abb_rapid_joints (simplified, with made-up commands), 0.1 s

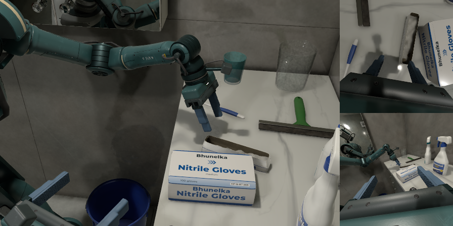R joints 0 27 27 129 -76 75 -42, 384 -214 234, 47 88 -7, 88 -47 3, 110. L joints 52 29 -38 84 -131 88 5, 606 200 76, 38 -19 -91, -44 -90 0, 66. Torso joints 400. Camera 526 -598 677, -4 81 -59, 100 5 0
T_ROB_R: MoveAbsJ [0.1,27.0,26.7,129.1,-76.2,75.4,-41.7], v10, fine, tool0;
T_ROB_R: g_MoveTo 110.0;
T_ROB_L: MoveAbsJ [52.5,29.4,-37.5,83.9,-130.6,87.9,4.9], v10, fine, tool0;
T_ROB_L: g_MoveTo 65.7;
Set_torso [400.1];

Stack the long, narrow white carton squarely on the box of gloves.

T_ROB_R: MoveAbsJ [0.0,27.0,26.7,129.1,-76.2,75.4,-41.8], v10, fine, tool0;
T_ROB_L: MoveAbsJ [54.0,25.1,-38.2,80.5,-134.1,87.7,5.6], v200, fine, tool0;
